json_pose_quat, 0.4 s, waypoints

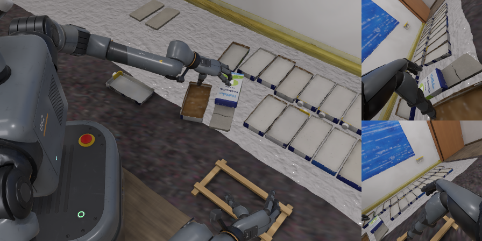R 588 -110 231, 14 89 -43, 99 -13 6, 96, tips 17 -13 122, 29 106 124, 6 107 125, -18 107 121. L 594 454 118, 23 22 -95, -96 19 -19, 96, tips 17 13 122, 29 -106 123, 6 -107 125, -18 -107 121. Camera 353 -541 1095, 7 64 -77, 99 -11 0
{"right": {"position": [0.588, -0.110, 0.231], "rotation": [0.336, -0.624, -0.569, -0.417], "gripper": 0.096, "thumb": [0.017, -0.013, 0.122], "index": [0.029, 0.106, 0.124], "middle": [0.006, 0.107, 0.125], "ring": [-0.018, 0.107, 0.121]}, "left": {"position": [0.594, 0.454, 0.118], "rotation": [0.163, -0.635, 0.755, 0.009], "gripper": 0.096, "thumb": [0.017, 0.013, 0.122], "index": [0.029, -0.106, 0.123], "middle": [0.006, -0.107, 0.125], "ring": [-0.018, -0.107, 0.121]}}

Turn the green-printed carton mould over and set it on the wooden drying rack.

{"right": {"position": [0.588, -0.110, 0.230], "rotation": [0.336, -0.624, -0.569, -0.418]}, "left": {"position": [0.653, 0.460, 0.085], "rotation": [0.178, -0.551, 0.807, 0.119], "index": [0.029, -0.106, 0.124]}}
